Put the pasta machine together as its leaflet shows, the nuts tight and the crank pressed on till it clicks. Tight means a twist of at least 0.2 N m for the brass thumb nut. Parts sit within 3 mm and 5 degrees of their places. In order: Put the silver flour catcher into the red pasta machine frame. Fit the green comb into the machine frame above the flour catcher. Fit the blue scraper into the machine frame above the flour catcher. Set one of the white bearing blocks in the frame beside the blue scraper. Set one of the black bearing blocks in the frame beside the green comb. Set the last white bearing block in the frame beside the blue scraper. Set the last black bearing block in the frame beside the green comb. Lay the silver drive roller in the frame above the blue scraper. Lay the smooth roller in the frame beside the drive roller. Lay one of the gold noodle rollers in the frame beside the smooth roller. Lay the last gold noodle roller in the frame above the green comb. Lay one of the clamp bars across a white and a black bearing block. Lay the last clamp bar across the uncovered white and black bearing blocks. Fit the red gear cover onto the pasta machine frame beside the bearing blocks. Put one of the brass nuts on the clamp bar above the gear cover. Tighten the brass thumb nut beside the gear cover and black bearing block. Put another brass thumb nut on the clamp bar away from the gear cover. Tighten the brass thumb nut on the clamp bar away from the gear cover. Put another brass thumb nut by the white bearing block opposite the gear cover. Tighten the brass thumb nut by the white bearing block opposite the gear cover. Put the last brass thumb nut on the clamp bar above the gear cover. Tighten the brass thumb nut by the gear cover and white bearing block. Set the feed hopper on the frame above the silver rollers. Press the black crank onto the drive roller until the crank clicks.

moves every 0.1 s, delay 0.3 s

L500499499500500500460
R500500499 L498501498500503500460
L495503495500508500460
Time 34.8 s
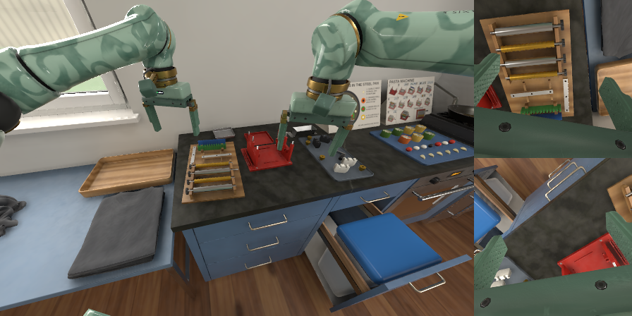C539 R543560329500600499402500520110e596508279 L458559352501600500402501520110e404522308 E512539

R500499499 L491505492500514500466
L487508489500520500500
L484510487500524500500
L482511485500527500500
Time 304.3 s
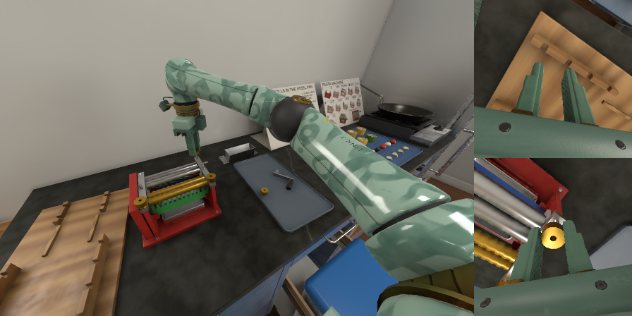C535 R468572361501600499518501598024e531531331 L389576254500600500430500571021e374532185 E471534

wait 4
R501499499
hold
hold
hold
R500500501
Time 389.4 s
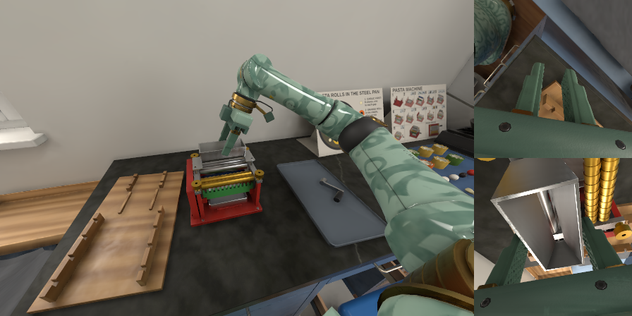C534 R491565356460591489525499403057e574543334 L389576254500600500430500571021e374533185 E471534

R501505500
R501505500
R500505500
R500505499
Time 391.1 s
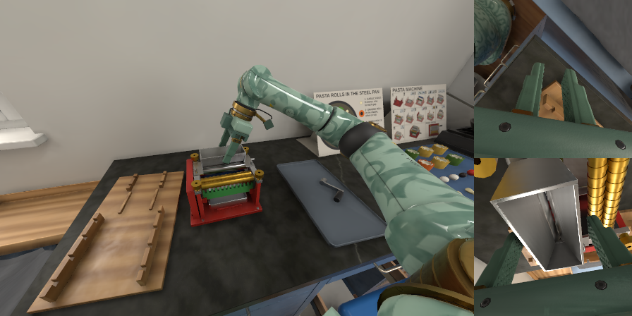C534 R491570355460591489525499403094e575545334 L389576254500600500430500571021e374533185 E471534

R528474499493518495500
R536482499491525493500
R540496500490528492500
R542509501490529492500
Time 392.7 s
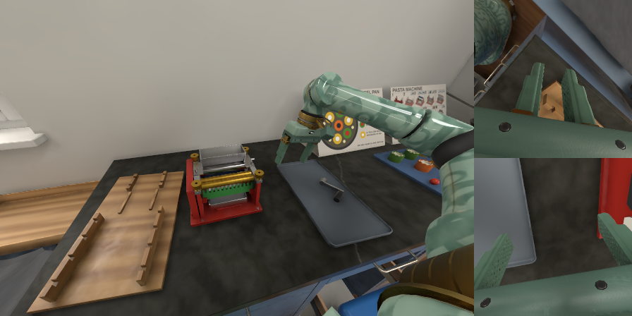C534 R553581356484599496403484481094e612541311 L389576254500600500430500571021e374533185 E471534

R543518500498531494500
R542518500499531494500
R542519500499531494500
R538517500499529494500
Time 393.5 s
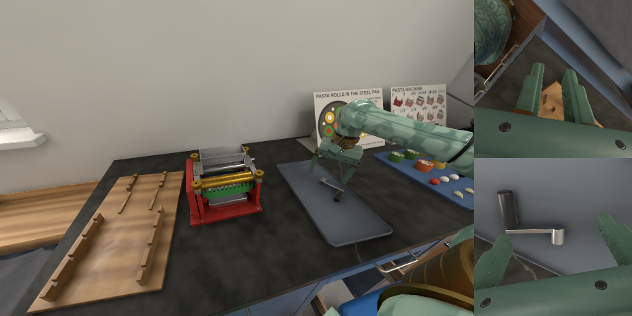C534 R584595357498600499420499560094e624544296 L389576254500600500430500571021e374533185 E471534

R503501500500502500500
hold
hold
hold
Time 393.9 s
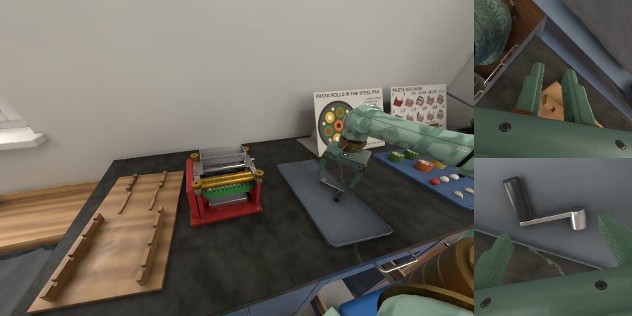C534 R589597357500600499428501569094e625544294 L389576254500600500430500571021e374533185 E471534

R499505499
R499511498501501499500
R499516499
R499517499
R499515500
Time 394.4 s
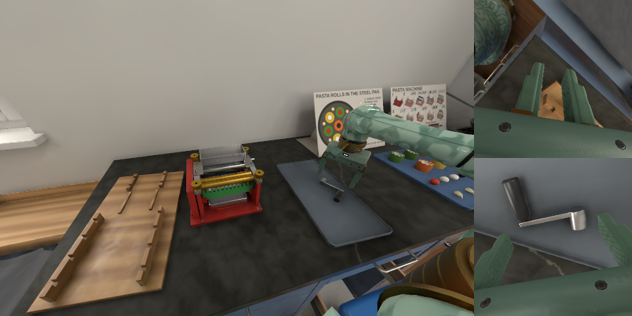C534 R589599357500600499428501569094e625544294 L389576254500600500430500571021e374533185 E471534

R500511500
R500505500
hold
hold
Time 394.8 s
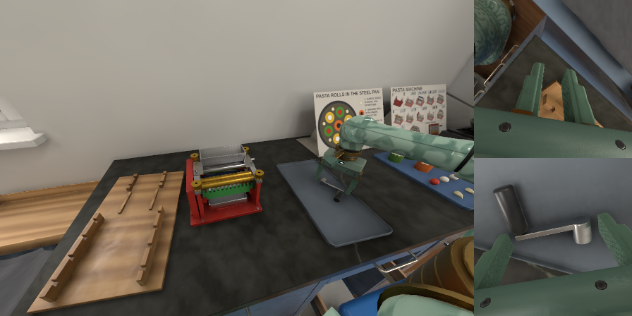C534 R589606356501600499429501570094e624544294 L389576254500600500430500571021e374533185 E471534

R500499500500500500460
R500500500500500500460
R500500500500500500460
R500500499500500500490
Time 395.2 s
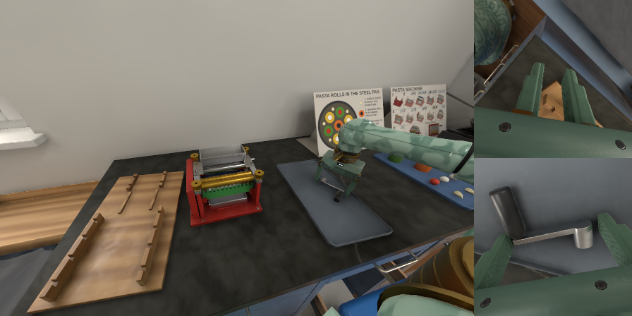C534 R589606356501600499428501570081e625544294 L389576254500600500430500571021e374533185 E471534

R500500499500500500490
R501500499500500500490
hold
hold
R500500500
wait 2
R500490500
R498479500500498501500
R492471502500490501500
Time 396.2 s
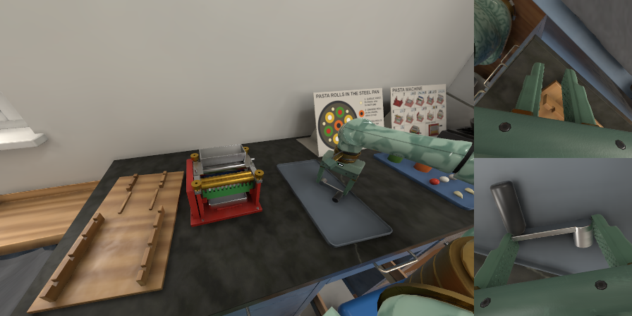C534 R589606356501600499428502570081e625544295 L389576254500600500430500571021e374533185 E471534

R484469504500481500500
R475474507500472499500
R469482508500467500500
R467487509500463500500
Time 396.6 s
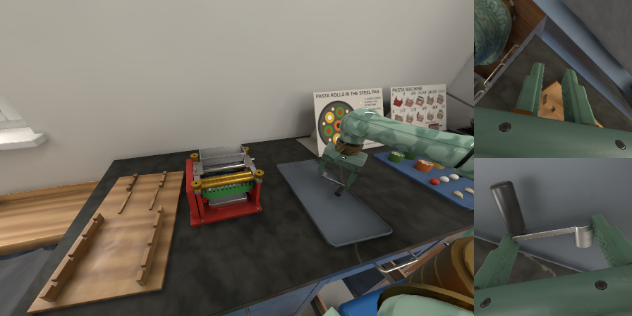C534 R585596357500600500419501559081e623544296 L389576254500600500430500571021e374533185 E471534

R467487509500463500500
R467487509500463500500e482495524
R467487509500463500500e482493523
R468487508500463500500
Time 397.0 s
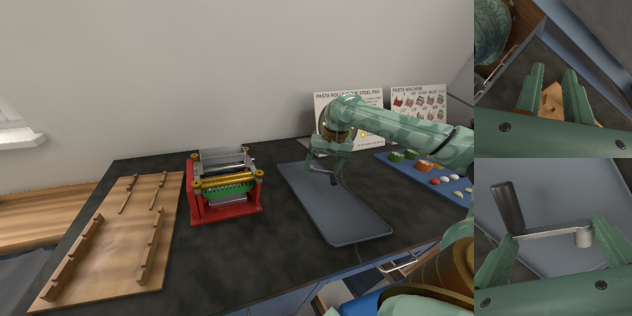C534 R572589361501600500401501512081e617543306 L389576254500600500430500571021e374533185 E471534

R467487508500463500500
R467487508500463500500
R467487509500463500500
R468487509500463500500
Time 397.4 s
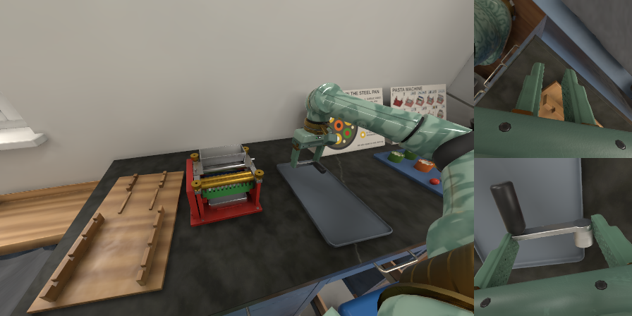C535 R558584365501600499409500459081e609541315 L389576254500600500430500571021e374533185 E471534

R468487509500463500500
R468487508501463500500
R467487508501463501500
R467487508500463501500
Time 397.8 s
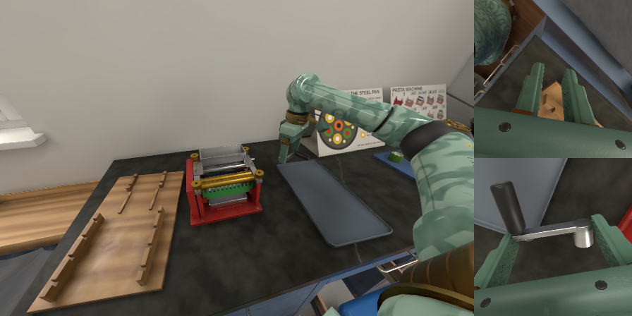C535 R543578369501600499450499413081e598539323 L389576254500600500430500571021e374533185 E471534

R468487508500463500500
R469488508501464500500
R471492508501467500500
R480508505501477500500
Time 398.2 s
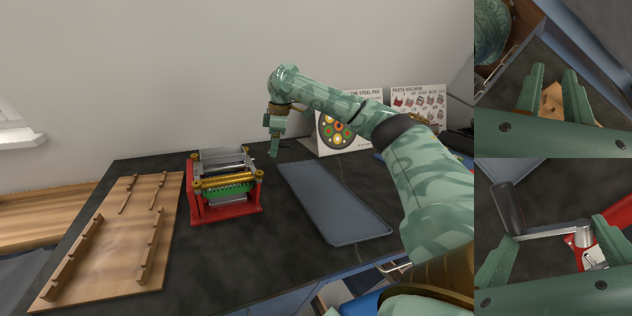C534 R531574372500600499495499400081e585538330 L389576254500600500430500571021e374533185 E471534

R490524503501489500500
R498528501
R500520500
R500510499
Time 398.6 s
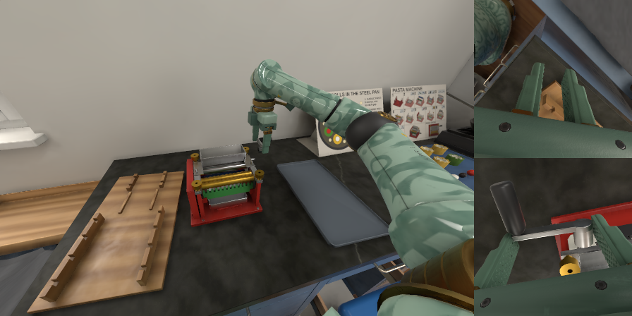C534 R522578375501600499530499405081e577542333 L389576254500600500430500571021e374533185 E471534

R500503499500500500500
hold
hold
hold
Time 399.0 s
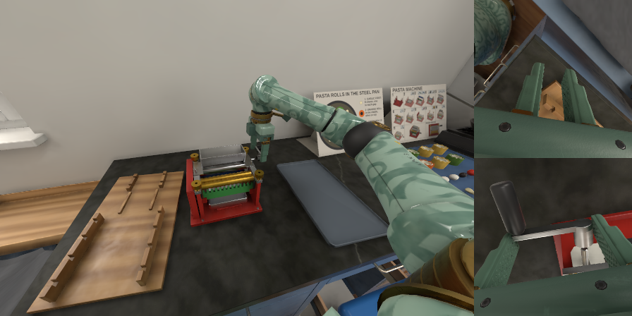C534 R522582375500600499530499405081e577545333 L389576254500600500430500571021e374533185 E471534

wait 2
R499499499
R497499498500499501500
R495499498
R495500498
R494500498
R494499497
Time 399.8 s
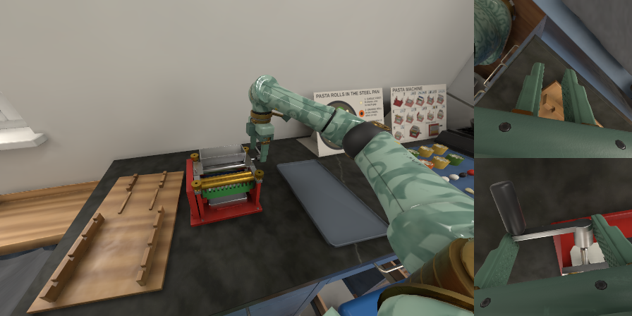C534 R521582375499600499531499405081e577545333 L389576254500600500430500571021e374533185 E471534

R495499498
R495499498
R495499498
R494499498
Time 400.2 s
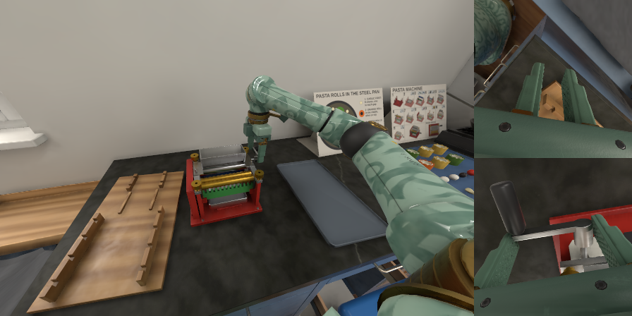C534 R518582374499600499531499405081e575545333 L389576254500600500430500571021e374533185 E471534

R494499498
R495499498
R495499498
R495499498
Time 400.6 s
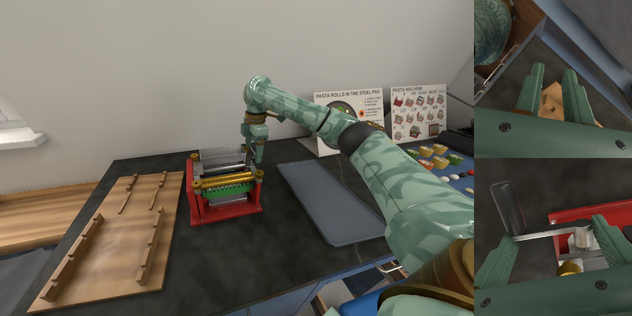C534 R516582373500600499531499405081e574545334 L389576254500600500430500571021e374533185 E471534

R495499497
hold
R499499499
hold
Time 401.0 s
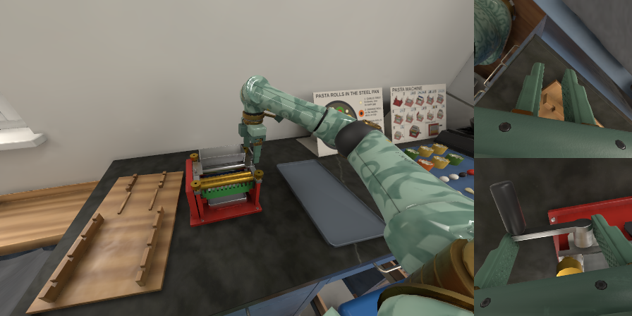C535 R515583373500600500530499405081e572545334 L389576254500600500430500571021e373533185 E471534

hold
hold
hold
hold
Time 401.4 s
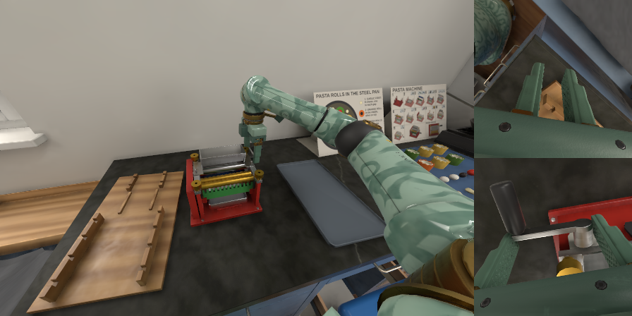C535 R515583373500600499530499405081e573545334 L389576254500600500430500571021e374533185 E471534

R500499499
R501499499
R503499499
R504499500
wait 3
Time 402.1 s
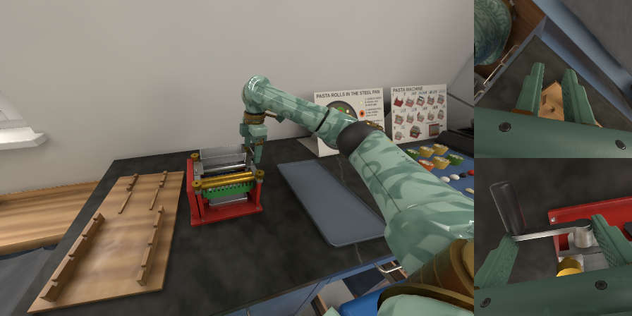C534 R516582373499600499530500405081e574545334 L389576254500600500430500571021e374533185 E471534

hold
hold
hold
R502499500
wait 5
R500499499
R498499499
R497499498
R496499498
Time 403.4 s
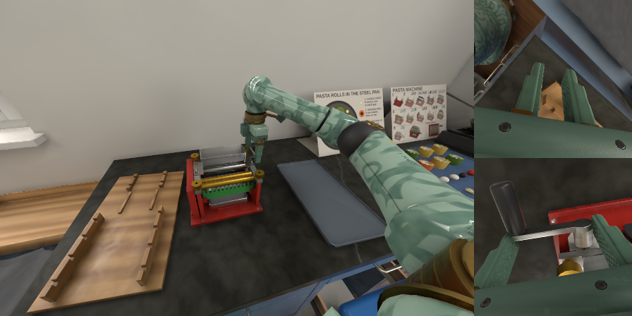C534 R516583373499600499530499405081e574545334 L389576254500600500430500571021e374533185 E471534

R497499498
hold
hold
R500499499500500500500
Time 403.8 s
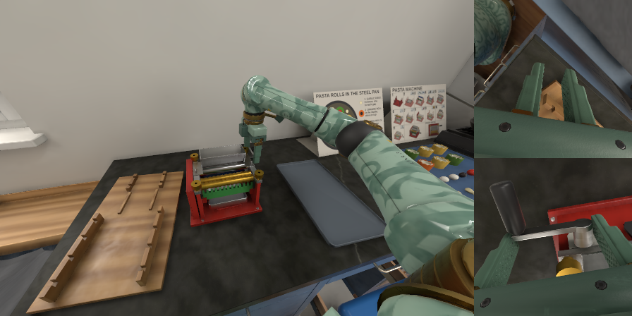C535 R515583373500600499530499405081e573545334 L389576254500600500430500571021e374533185 E471534

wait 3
R499499499500500500517
hold
hold
R501500500
R502496500
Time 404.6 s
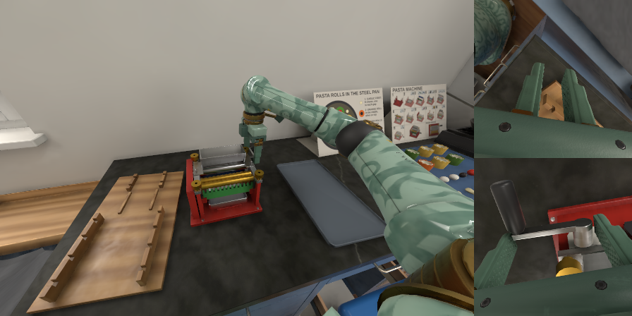C534 R515582373500600499530499405098e573545334 L389576254500600500430500571021e374533185 E471534

R503487500
R507477500
R517471499
R529472498
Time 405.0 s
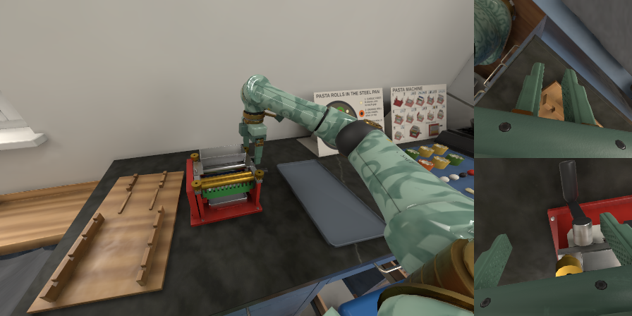C535 R515580373500600499530499405098e573543334 L389576254500600500430500571021e374533185 E471534

R544481496
R554489495
R559493495
R556494495499499500500
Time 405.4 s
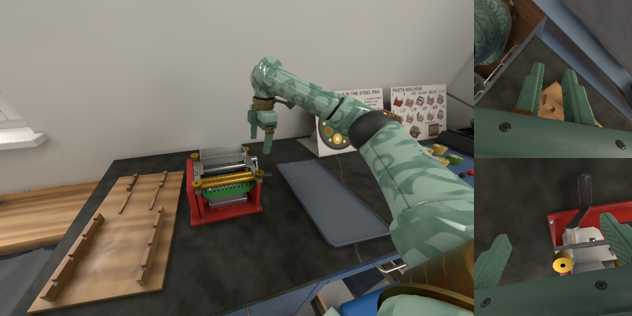C534 R527570373500600500530500405098e582537331 L389576254500600500430500571021e374533185 E471534

R550494496
R542495496
R531497497
R519498498
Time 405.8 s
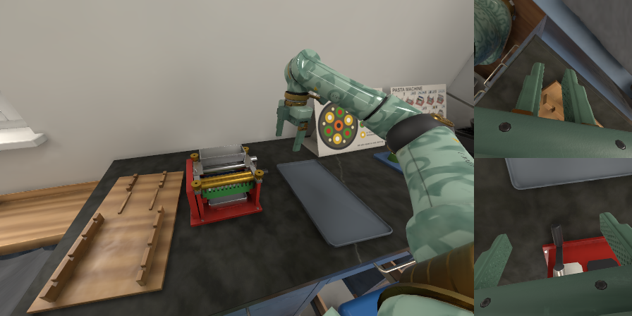C534 R550567371499600499531500405098e598538323 L389576254500600500430500571021e374533185 E471534

R508499499
hold
R500500500
hold
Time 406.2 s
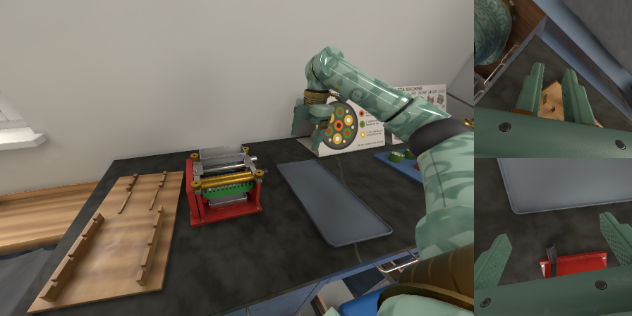C534 R559566370499600499531499405098e603538320 L389576254500600500430500571021e374533185 E471534

hold
hold
hold
hold
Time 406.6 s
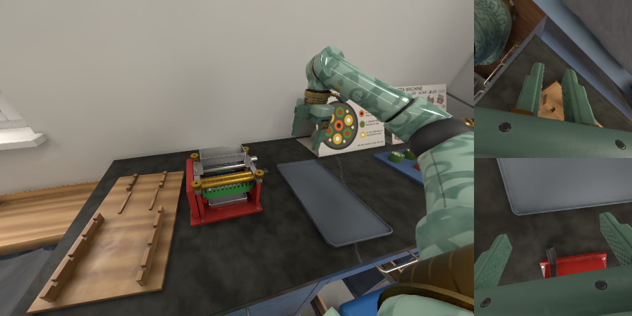C534 R559566370499600499531499405098e603538320 L389576254500600500430500571021e374533185 E471534

hold
hold
hold
hold
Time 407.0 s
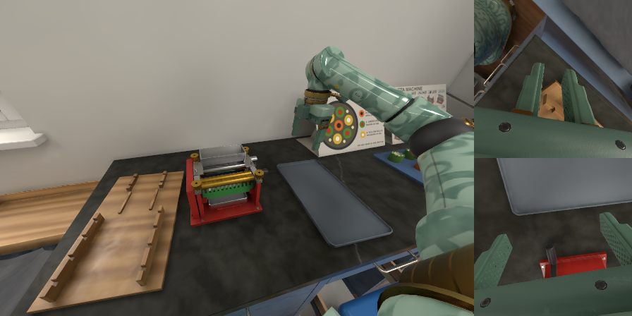C534 R559566370500600499531499405098e603538320 L389576254500600500430500571021e374533185 E471534

done
